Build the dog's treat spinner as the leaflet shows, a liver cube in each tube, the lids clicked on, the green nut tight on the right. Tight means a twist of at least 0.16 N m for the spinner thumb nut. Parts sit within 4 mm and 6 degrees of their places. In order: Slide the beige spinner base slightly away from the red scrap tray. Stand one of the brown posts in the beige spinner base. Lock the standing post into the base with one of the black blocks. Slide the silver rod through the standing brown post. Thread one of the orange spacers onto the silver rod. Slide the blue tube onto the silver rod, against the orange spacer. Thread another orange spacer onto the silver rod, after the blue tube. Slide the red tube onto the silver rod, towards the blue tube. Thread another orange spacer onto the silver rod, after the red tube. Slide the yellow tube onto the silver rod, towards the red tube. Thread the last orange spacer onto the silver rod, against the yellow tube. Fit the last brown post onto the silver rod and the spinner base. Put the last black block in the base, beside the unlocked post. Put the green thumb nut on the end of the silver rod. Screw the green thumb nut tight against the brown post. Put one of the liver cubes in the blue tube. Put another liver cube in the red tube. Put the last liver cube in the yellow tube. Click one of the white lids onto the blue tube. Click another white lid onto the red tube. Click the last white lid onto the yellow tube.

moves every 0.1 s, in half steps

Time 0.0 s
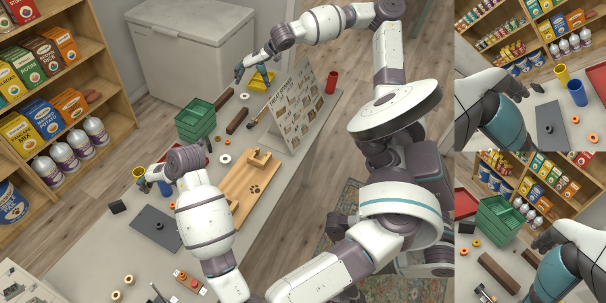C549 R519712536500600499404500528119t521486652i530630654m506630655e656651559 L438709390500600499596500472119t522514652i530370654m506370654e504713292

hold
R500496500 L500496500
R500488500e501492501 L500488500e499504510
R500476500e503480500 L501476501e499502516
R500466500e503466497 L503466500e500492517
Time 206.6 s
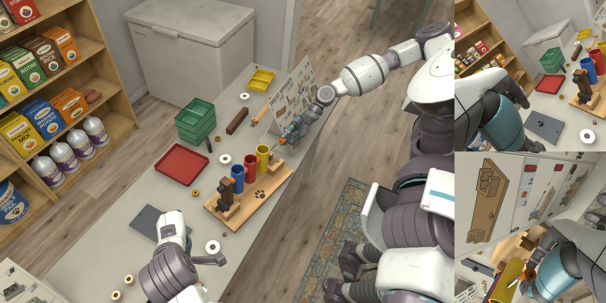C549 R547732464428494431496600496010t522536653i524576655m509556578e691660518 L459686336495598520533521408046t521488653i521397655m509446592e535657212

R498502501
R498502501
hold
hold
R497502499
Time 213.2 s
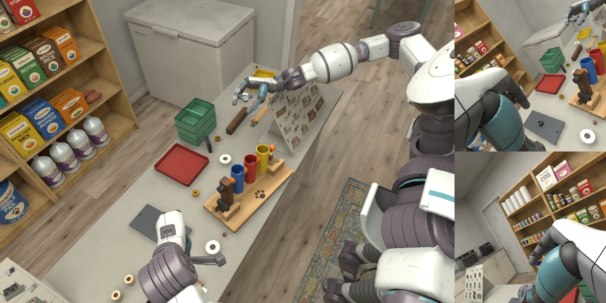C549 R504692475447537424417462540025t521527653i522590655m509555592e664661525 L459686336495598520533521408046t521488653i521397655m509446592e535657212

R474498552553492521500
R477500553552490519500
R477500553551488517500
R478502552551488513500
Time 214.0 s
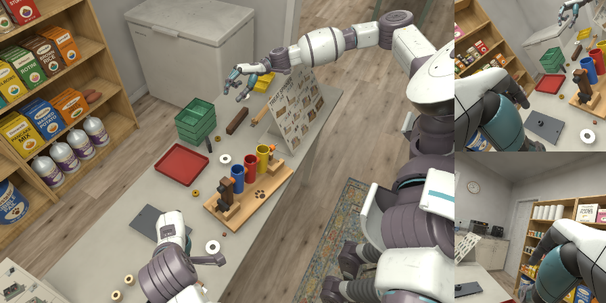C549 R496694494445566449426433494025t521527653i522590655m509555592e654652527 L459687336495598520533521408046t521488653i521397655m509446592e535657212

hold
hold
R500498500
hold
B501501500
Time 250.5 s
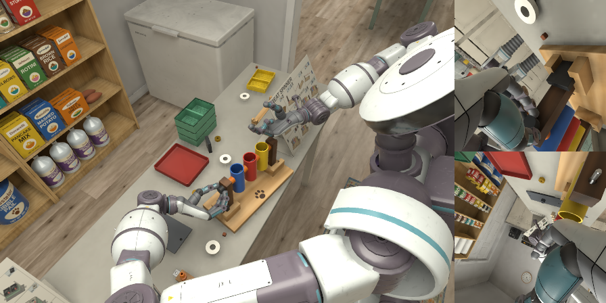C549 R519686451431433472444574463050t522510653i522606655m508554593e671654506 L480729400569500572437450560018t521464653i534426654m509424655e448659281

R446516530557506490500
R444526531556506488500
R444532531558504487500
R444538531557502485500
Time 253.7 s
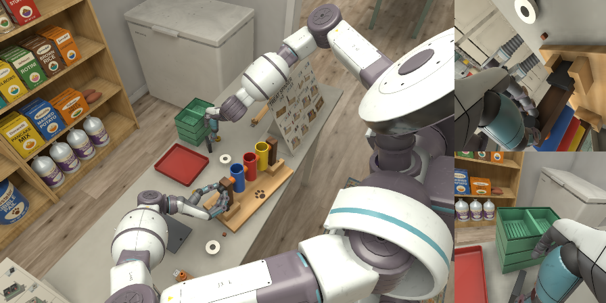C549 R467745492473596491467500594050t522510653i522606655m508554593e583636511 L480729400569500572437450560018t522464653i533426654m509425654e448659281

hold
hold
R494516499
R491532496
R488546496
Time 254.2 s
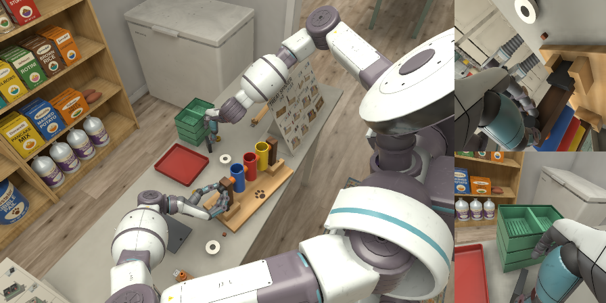C549 R466748492473596491467500595050t522510653i522606655m508554593e581638510 L480729400569500572437450560018t522464653i533426654m509425654e448659281

R489546498
R492542498
R496534498e485518495
R499520498501500502500e491508496
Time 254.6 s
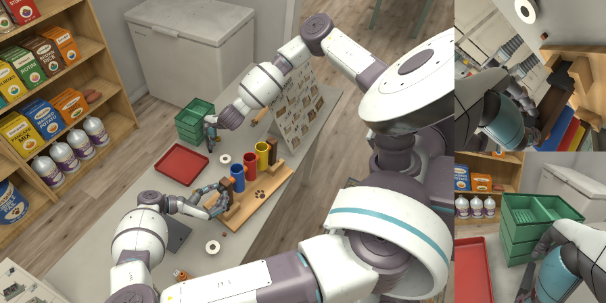C549 R464757491473596491467500594050t522510653i522606655m508554593e577643509 L480729400569500572437450560018t522464653i533426655m509425654e448659281

hold
R500500500
hold
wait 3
R501498502
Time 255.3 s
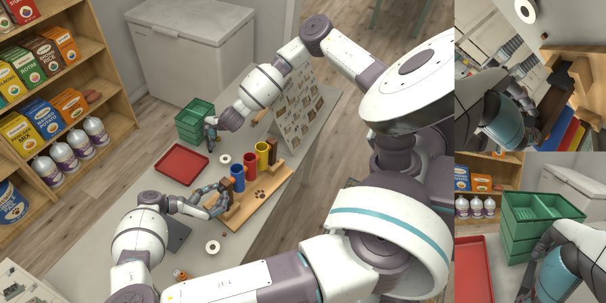C549 R464758491472596491467500594050t522510653i522606655m508554593e577644509 L480729400569500572437450560018t522464653i533426655m509425654e448659281

hold
hold
hold
Rt500502500i500498500 Lt500480494m500510496
Rt500506500i500495500
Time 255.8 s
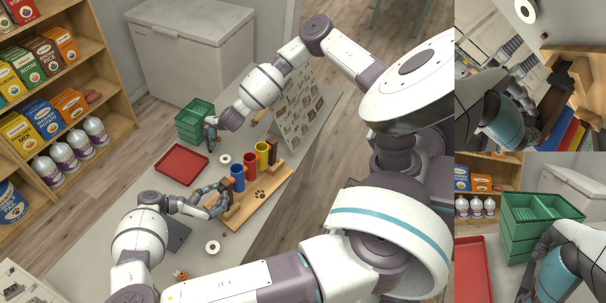C549 R464758491472596491467500594050t522510653i522606655m508554593e577643509 L480729400569500572437450560018t522464653i533426655m509425654e448659281

hold
Rt500505500i500495500
Rt500504500i500495500
Rt500504500i500495500
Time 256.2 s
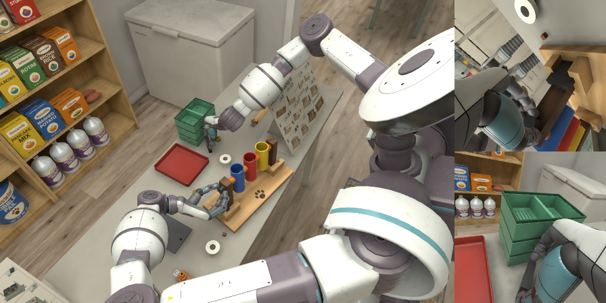C549 R464758491472596491467500594040t522516653i522600655m508554593e577643509 L480729400569500572437450560018t521464653i533426655m509424655e448659281

Rt500504500i500495500
Rt500504500i500495500
Rt500504500i500495500
Ri500495500
Rt500502500i500497500
Rt501508499i501492499m500500497
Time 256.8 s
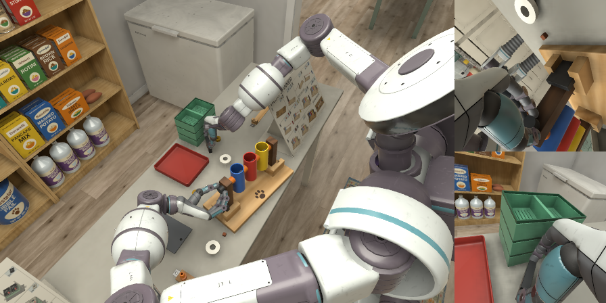C549 R464758491472596491467499594033t521520653i522594655m508554593e577643509 L480729400569500572437450560018t521464653i533426655m509424655e448659281

Rt501515498i502486498m500499496
Rt501516497i502484497
Rt501517497i502483497m500500496
Ri502483497m500500496
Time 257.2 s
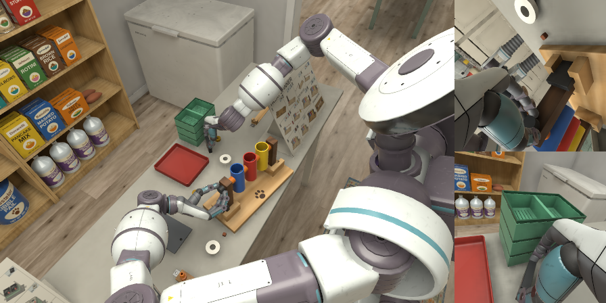C549 R464758491472596491467500594031t522522653i522593655m509554588e577643509 L480729400569500572437450560018t521464653i533426655m509424655e448659281

R499500498m500500496
Rm500500496
R500500500
Rm500500496
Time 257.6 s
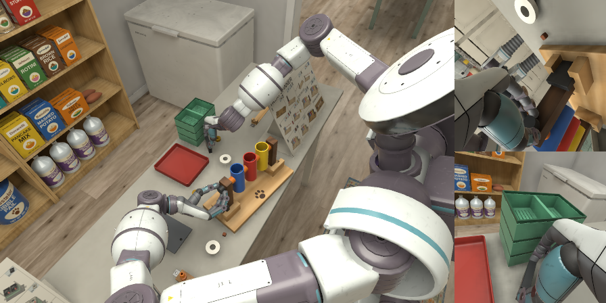C549 R464758491472596491467499594031t522522653i522593655m509554583e577644509 L480729400569500572437450560018t521464653i533426655m509424655e448659281

hold
R500496500m500500497
R502468499m500501498
R508440497500496500500
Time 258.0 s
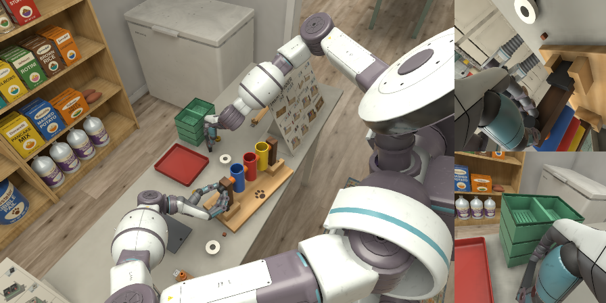C549 R464754491472596491467499594031t522522653i522593655m509555580e578643509 L480729400569500572437450560018t521464653i533426654m509424655e448659281

R535424492502482496500m500502498e565472520
R569430485504468491500e595472527
R593446482505458490500e621486530
R602460478508454490500e634502528
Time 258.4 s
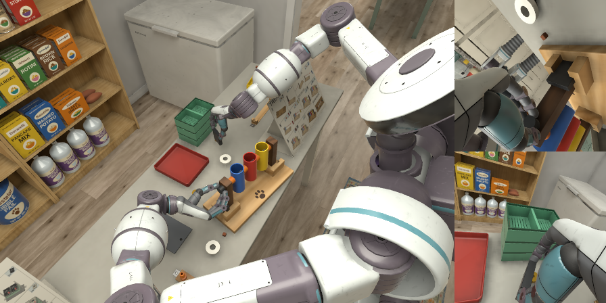C549 R476742488479597489450499586032t522522653i522593655m509556578e595637514 L480729400569500572437450560018t521464653i533426655m509424655e448659281

R608474476512452492500e642524521
R609478474513452494500e641522513
R609478474514454496500e645522505 Lt502478494m499511495
R610484472512458497500e643518497 Lt502480494
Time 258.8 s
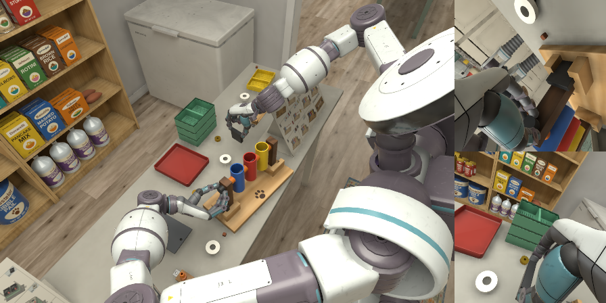C549 R501736483486599494422493562032t522522653i522593655m509556578e623641517 L480729400569500572437450560018t521464653i533427654m509424654e448659281

R612486471509464499500e645528486
R611486470506470501500e646528476 Lt502478493i499510496
R613492469498482504500 Lt502480494i499509497
R610496464486494504500
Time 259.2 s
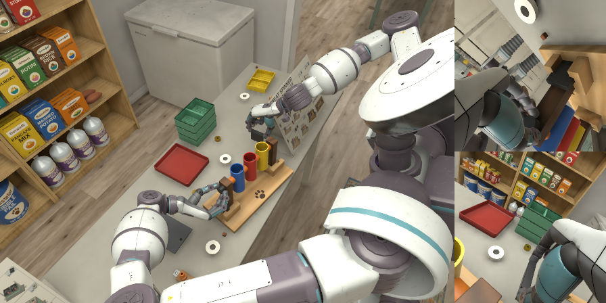C549 R524733477485599494413489548032t522522653i522593655m509556578e653646513 L480729400569500572437450560018t521464653i534427654m509425654e448659281

R601502462472508504500
R589506460460522504500
R568510466456530505500
R546512468457532503500
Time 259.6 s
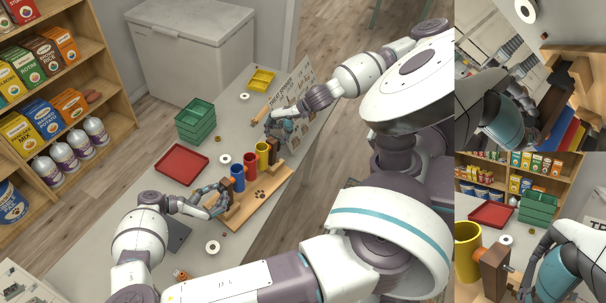C549 R540734468479593472422501562032t522522653i522593655m509556578e676650503 L480729400569500572437450560018t522464653i534426654m509425654e448659281

R515518467468524502500
R490524466483512499500
R485518476494504499500
R492508491
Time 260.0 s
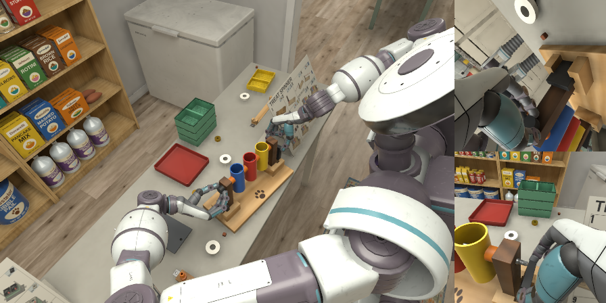C549 R539738462476590463427508568032t522522653i522593655m509556578e675650504 L480729400569500572437450560018t522464653i534427654m509425654e448659281

hold
Lt501478493i498510496
Lt501480494i498509497m500510496
hold
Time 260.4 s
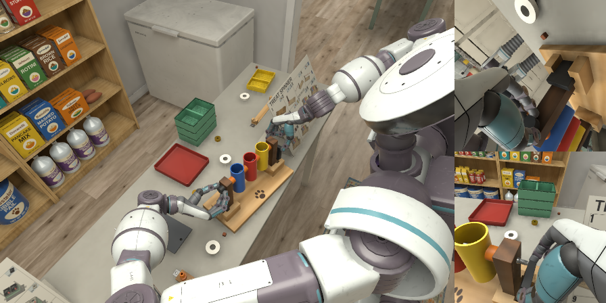C549 R539738462476590463427508568032t522522653i522593655m509556578e674650504 L480729400569500572437450560018t521464653i534426654m509425654e448659281

hold
R499502498
R499506498
R498510497498498501500
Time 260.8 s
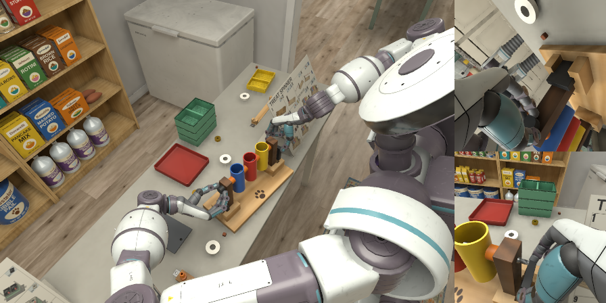C549 R539738462476590463427508568032t522522653i522593655m509556578e674650505 L480729400569500572437450560018t522464653i534426654m509424655e448659281

R495510496
R496510498501498502500
R497510499
R499508503
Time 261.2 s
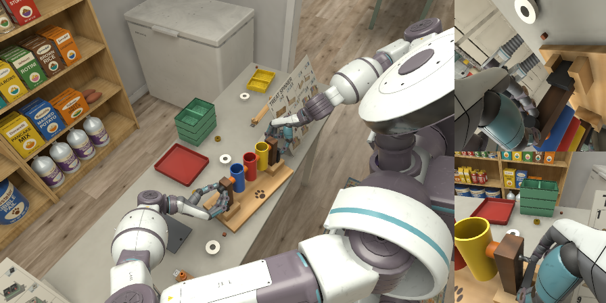C549 R538741461476590463426507567032t522522653i522593655m509556578e672651505 L480729400569500572437450560018t522464653i534426654m509424655e448659281

R499504506502500499500
R498500504503502498500
R496500498506502498500
R497502495508500497500
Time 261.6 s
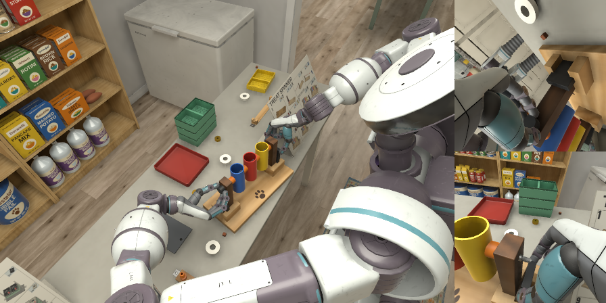C549 R538741462476591466427506568032t522522653i522592655m509556578e671651506 L480729400569500572437450560018t522464653i534426654m509424655e448659281

R498502494510500496500
R498502494511500498500
R497502492511500498500
R497504492511500498500
